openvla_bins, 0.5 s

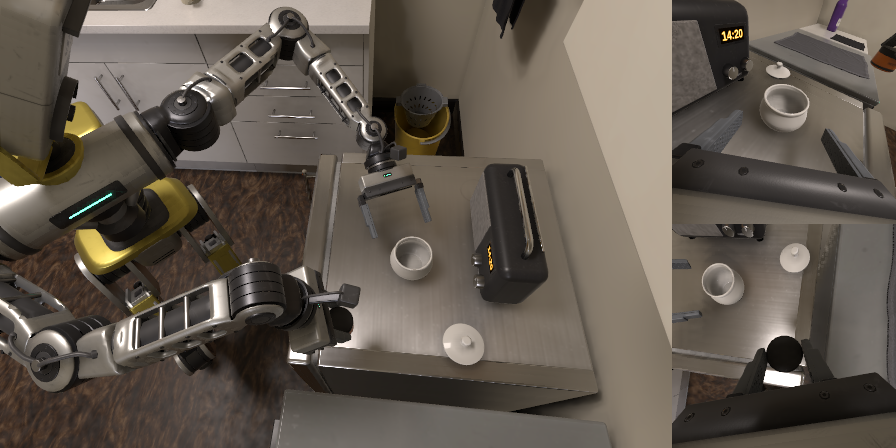R 4 157 599, 46 37 81, 23 83 -51, 48. L 137 2 782, 29 95 -9, -95 28 -9, 110. Camera 748, -6 -51 -86

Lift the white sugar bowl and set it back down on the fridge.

128 129 128 128 128 128 87 137 158 128 126 128 128 255
